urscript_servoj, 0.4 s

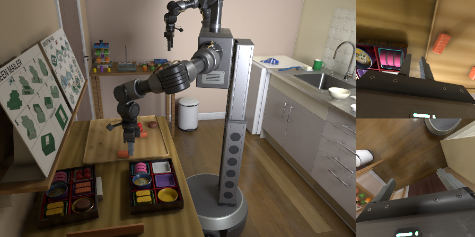R joints -9 127 12 123 -69 30 135, 365 -483 348, 0 0 -100, 0 100 0, 110. L joints 98 75 -120 102 -67 -3 -53, 399 545 79, 0 0 -100, 19 -98 0, 23. Torso joints 819. Base. Camera 78 1567 753, 9 -90 -43, -99 -11 2
servoj([-0.1484, 2.2127, 0.2021, 2.1385, -1.2070, 0.5312, 2.3546]) # right
rq_move(0) # right
servoj([1.7069, 1.3075, -2.0971, 1.7869, -1.1765, -0.0536, -0.9184]) # left
rq_move(201) # left
set_torso([0.819])
set_base([0.000, 0.000, 0.0000])

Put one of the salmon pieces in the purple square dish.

servoj([-0.1491, 2.2139, 0.2025, 2.1375, -1.2065, 0.5325, 2.3544]) # right
servoj([1.6681, 1.1317, -2.0710, 1.7442, -1.1568, -0.0287, -0.8785]) # left
rq_move(171) # left
set_base([0.000, 0.000, 0.0002])
